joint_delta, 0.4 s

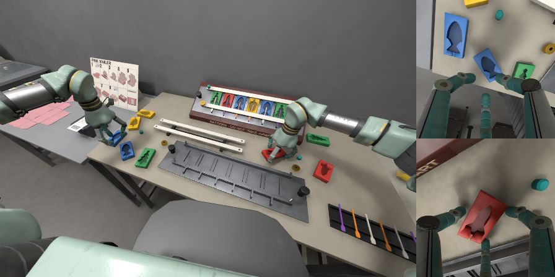R joints 86 40 -96 91 -123 98 -3, 537 -232 21, 0 0 -100, -91 -41 0, 81, tips 0 -49 146, 42 24 146, -42 24 147. L joints 106 72 -107 96 -119 106 -63, 448 477 110, 0 0 -100, 61 -79 0, 42, tips 0 29 146, 25 -15 147, -25 -14 146. Torso joints 353. Base. Camera 105 14 537, 68 11 -73, 16 -99 0

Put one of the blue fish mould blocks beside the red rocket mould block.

R498500500499499498500476t500512500i489494500m511494500 L455501503502507446528534t500519500i516491499m484491500 B500500500
